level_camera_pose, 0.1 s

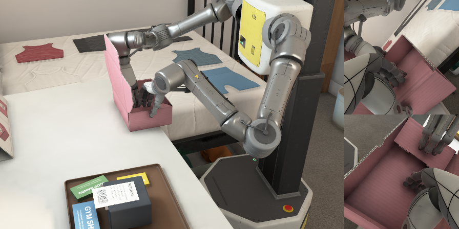R -163 761 1430, -8 93 36, 34 36 -87, 104, tips 7 -26 126, 25 121 129, 6 125 126, -11 120 127. L -75 727 1265, -25 97 7, 32 15 -94, 50, tips 14 -23 133, 25 -89 136, 6 -90 135, -11 -90 131. Base. Camera 1578, 0 51 86, 100 -1 0
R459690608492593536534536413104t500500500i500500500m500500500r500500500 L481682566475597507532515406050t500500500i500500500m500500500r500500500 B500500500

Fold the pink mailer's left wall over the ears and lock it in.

R460692608493592537535537414104t499506502m501499501 L479683565470595502532512406023t500485497i500514498m500508499r500505500
